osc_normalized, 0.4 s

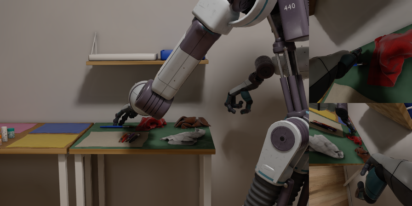R 383 -351 850, 1 0 -100, 100 4 1, 11, tips 24 35 133, 26 81 136, 9 54 93. L 825 -49 757, 19 10 -98, -96 22 -17, 5, tips 72 -128 91, 32 -150 144, 5 -156 148. Base. Camera -784 1398 1202, 69 -71 -14, -72 -70 -1

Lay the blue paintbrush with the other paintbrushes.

[0.000, 0.000, 0.000, 0.000, 0.000, 0.000, 0.81, 0.000, 0.000, 0.000, 0.000, 0.000, 0.000, 0.000, 0.000, 0.000, 0.037, -0.004, 0.147, -0.018, 0.038, -0.069, 0.90, 0.000, 0.000, 0.000, 0.000, 0.013, 0.002, 0.000, 0.000, 0.000, 0.000, 0.000, 0.000]
